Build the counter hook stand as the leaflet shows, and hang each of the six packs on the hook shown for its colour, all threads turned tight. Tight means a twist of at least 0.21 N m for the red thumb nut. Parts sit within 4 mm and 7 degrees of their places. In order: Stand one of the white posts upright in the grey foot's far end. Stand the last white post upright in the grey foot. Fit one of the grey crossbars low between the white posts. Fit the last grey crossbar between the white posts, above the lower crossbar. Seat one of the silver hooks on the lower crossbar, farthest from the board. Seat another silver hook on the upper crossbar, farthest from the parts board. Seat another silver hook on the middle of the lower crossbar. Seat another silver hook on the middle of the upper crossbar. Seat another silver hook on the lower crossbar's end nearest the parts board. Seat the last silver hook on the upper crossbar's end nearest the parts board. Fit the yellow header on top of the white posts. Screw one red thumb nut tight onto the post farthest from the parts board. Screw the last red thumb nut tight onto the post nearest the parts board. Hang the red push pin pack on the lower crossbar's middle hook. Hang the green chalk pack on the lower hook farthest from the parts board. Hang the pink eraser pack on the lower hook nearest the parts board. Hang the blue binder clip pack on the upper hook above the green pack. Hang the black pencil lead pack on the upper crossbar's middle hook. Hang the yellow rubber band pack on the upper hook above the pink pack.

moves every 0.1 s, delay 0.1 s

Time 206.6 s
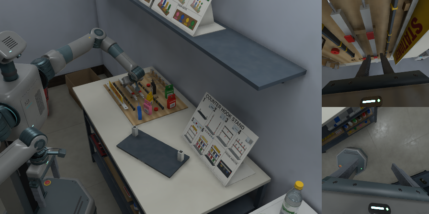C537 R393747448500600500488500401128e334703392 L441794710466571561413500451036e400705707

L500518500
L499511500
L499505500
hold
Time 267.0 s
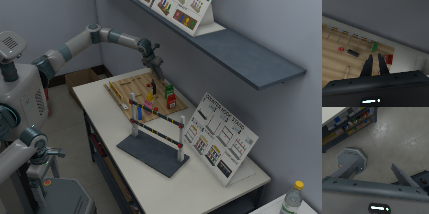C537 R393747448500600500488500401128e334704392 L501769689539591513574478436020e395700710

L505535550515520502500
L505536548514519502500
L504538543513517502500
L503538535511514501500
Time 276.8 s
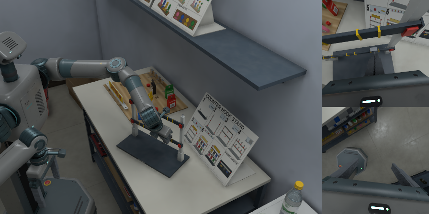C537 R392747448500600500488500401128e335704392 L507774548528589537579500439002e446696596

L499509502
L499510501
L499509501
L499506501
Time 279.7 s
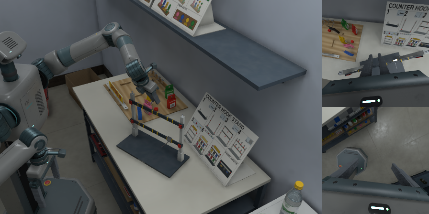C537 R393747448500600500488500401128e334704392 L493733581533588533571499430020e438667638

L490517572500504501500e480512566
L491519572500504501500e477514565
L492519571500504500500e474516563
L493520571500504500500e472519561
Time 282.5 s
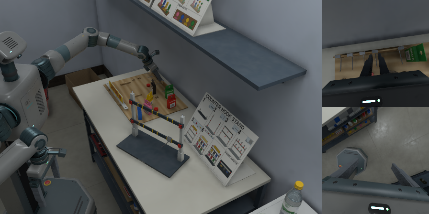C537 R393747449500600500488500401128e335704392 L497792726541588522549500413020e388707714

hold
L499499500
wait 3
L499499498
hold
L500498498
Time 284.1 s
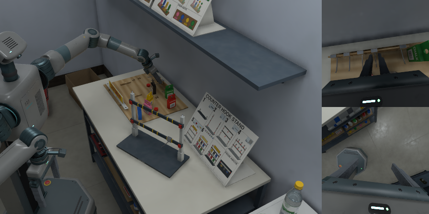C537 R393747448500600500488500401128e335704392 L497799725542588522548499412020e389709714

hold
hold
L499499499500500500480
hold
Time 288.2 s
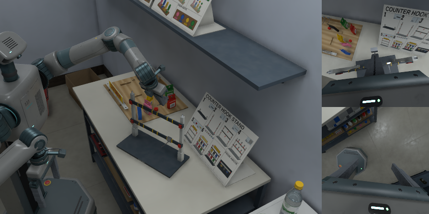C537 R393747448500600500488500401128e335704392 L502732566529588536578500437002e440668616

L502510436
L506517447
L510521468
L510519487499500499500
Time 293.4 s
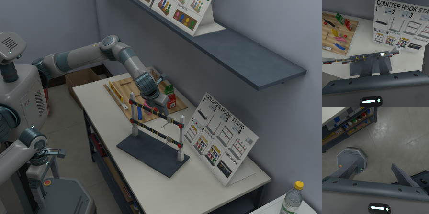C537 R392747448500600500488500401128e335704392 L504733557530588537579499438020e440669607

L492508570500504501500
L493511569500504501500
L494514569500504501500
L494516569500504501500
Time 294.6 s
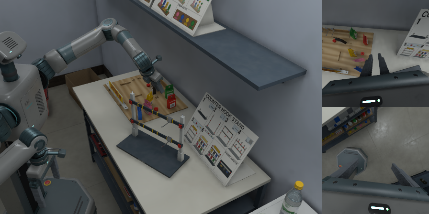C537 R393747448500600500488500401128e334704392 L499747625534589532568500427020e427676672

L495522567500504500500e469520547
L495521567500504500500e468518543
L496521567500504500500
L495521567500504500500
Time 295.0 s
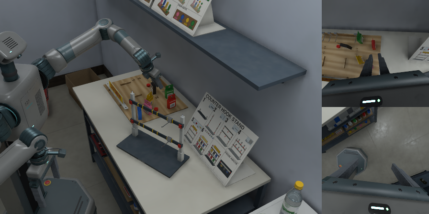C537 R393747448500600500488500401128e334704392 L498755647535589530565500424020e417683689

L495522567500504500500
L495521567500504500500
L495520568500504500500
L495520568500504500500
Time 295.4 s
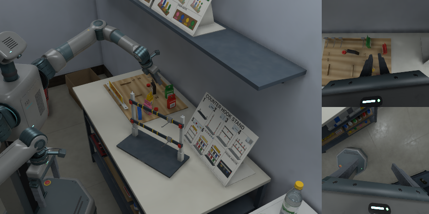C537 R393747448500600500488500401128e334704392 L496762669537589528561500421020e405690702

L494520567500505499500e467518524
L494520567501505499500e469517521
L494520567501504499500e471515518
L494520567501504499500
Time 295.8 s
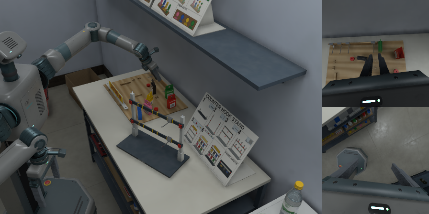C537 R393747448500600500488500401128e334704392 L495769691538589526557499418020e393697711

L493521567500504499500
L493521567500504499500
L493523566500504499500
L493525563501504499500
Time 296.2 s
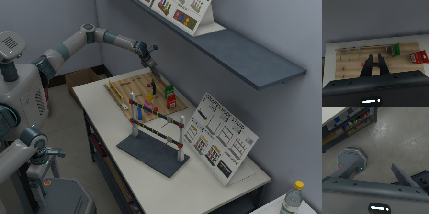C537 R393747448500600500488500401128e334704392 L493776713540589524553499415020e384702716

L493528557501503499500
L493530547501502500500
L495529533
L497524519501501500500
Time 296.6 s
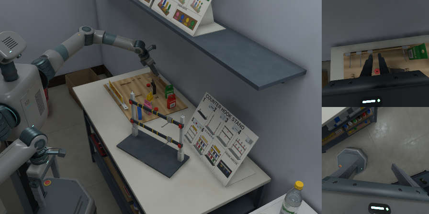C537 R393747449500600500488500401128e334704392 L491786733541589522549499413020e381706717

L498514508
L498506502
hold
hold
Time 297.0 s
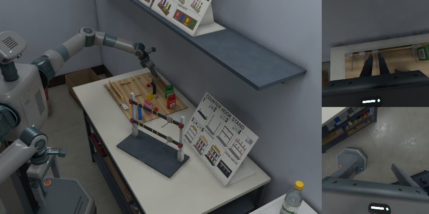C537 R393747449500600500488500401128e335704392 L491793738541588522548500413020e381708717

hold
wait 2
L500498499
L500498498
hold
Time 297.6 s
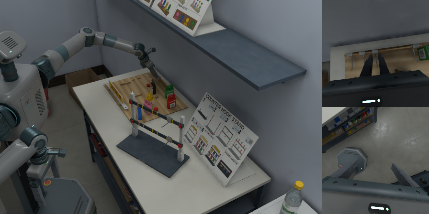C537 R393747449500600500488500401128e335704392 L491793738541588523548500413020e381708717

L499499498
hold
hold
hold
L498507499500500499500
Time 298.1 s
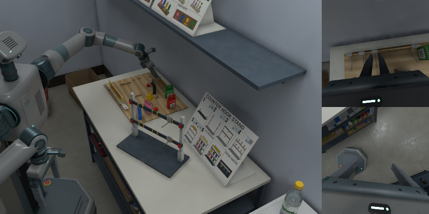C537 R393747449500600500488500401128e335704392 L491793737541588523548500413020e382708717

L498515499
L498523499
L499524499
L499517500
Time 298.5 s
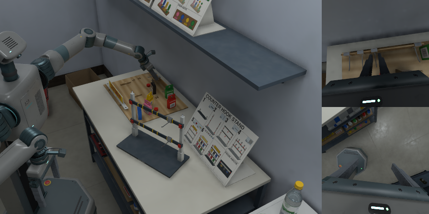C537 R393747448500600500488500401128e335704392 L490798737541588523549499413020e382709717

hold
hold
L499499499500501500480
hold
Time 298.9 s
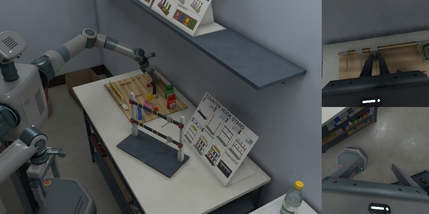C537 R393747449500600500488500401128e335704392 L490801737542588522548499413020e383710716

hold
hold
L499497499
L499490499
L499479499
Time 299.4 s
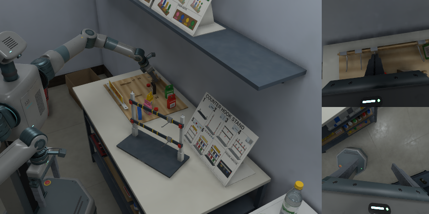C537 R393747449500600500488500401128e335704392 L490801737542588522548500412002e383710716

L498463495
L497450490
L495444479500499500500
L494442468
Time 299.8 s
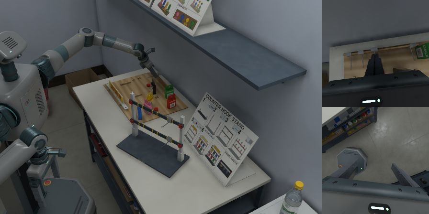C537 R393747449500600500488500401128e335704392 L490790735542588522548499412002e380708718

L492444459500498500500e491488502
L492446454500498500500
L492449450500497500500
L491452447500496501500
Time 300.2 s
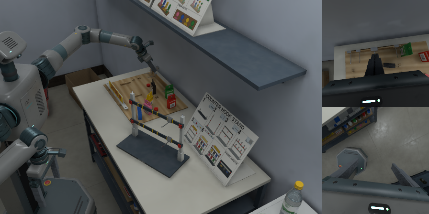C537 R393747448500600500488500401128e335704392 L488769720542588523550499413002e376704719

L492455445500496501500
L492457443499496501500
L492460441499496501500
L492461439499496501500e523477488
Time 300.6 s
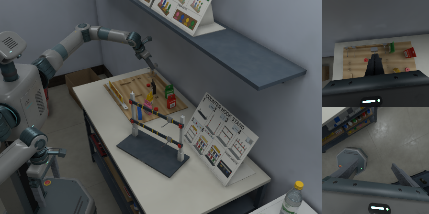C537 R393747448500600500488500401128e335704392 L486757704540588525553499415002e378701718

L492464438500496501500
L492466437500496501500
L492469436500496501500
L492471435499496500500
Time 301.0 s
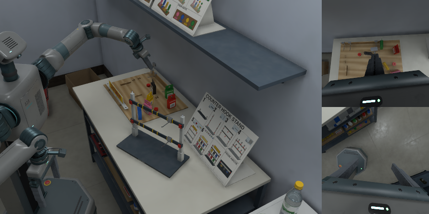C537 R393747448500600500488500401128e335704392 L483745684539588527557500418002e386694714

L493474434499496500500e534470474
L493476434499496500500
L493478433500496501500
L493480432500496501500
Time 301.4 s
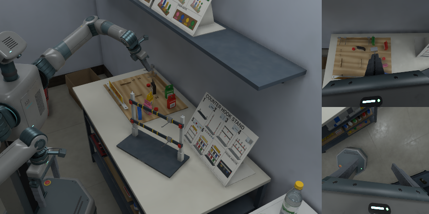C537 R393747448500600500488500401128e335704392 L482736662538588528561499421002e397685706

L493482432e538471459
L493484431499497500500e536471456
L493486431499496500500
L493489431499496500500
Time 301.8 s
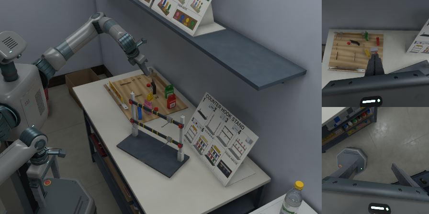C537 R393747448500600500488500401128e335704392 L480731639536589530564499424002e409675693

L494492431500496500500
L494494431500496500500e534480442
L494496430500496500500e532481439
L494498430499496500500e529484437
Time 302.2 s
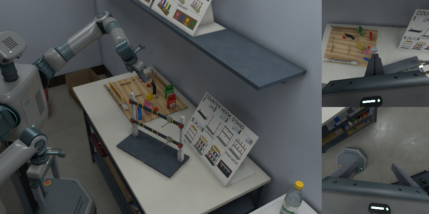C537 R393747448500600500488500401128e335704392 L478728613534589532569500427002e423666671

L494502431499496500500e527488436
L494505431499497500500
L495508431500497500500
L495511432500497500500
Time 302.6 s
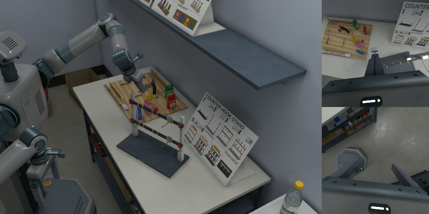C537 R393747448500600500488500401128e335704392 L477729590532589533572500430002e432662649

L496515433499496499500
L496520434499496499500
L497526437499496499500
L499532441500497500500e513519436
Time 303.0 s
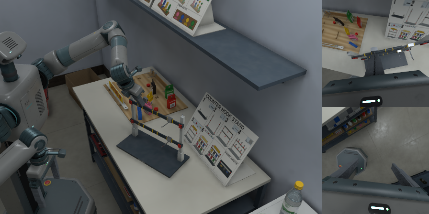C537 R393747448500600500488500401128e335704392 L476734570531589535575500434002e437663632

L502542450500497500500e511523443
L506551461500497499500e511531453
L512558480499497499500e512536471
L517560499499497499500e513540489
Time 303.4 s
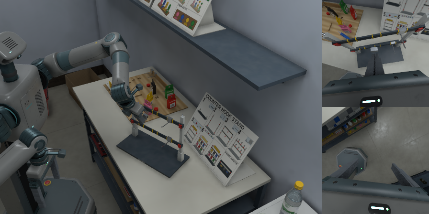C537 R393747448500600500488500401128e335704392 L477749553529588537577500437002e441670613

L521556515e512537504
L521549523
L518538523
L514527518
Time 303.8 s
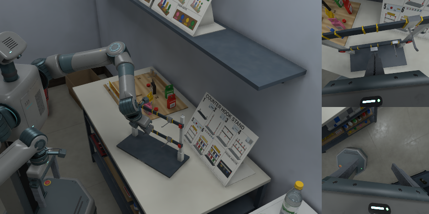C537 R393747448500600500488500401128e335704392 L484767557529588537579500439002e445682612

L508514512
hold
L500501503
hold
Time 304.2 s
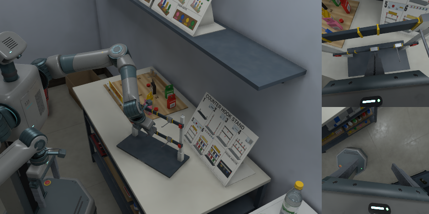C537 R393747448500600500488500401128e334704392 L487773561529588536579499438002e446687615

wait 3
L499499502
hold
hold
L499499502
hold
hold
L500500502
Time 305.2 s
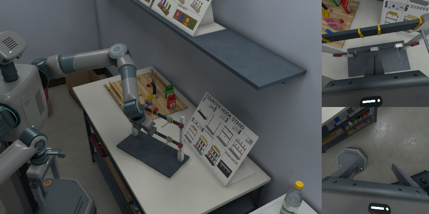C537 R393747448500600500488500401128e335704392 L487773561529588536579499438002e446687615

L501501503
L502503504
L502503504500499500500
L502502505
L503501506
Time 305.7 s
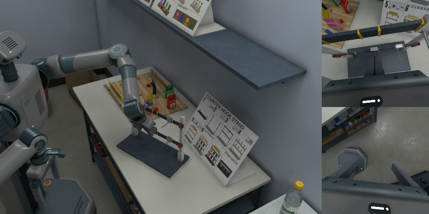C537 R393747448500600500488500401128e335704392 L488774562529588537579500439002e446688616

L502502505
L501505503
L500507503
L500509502
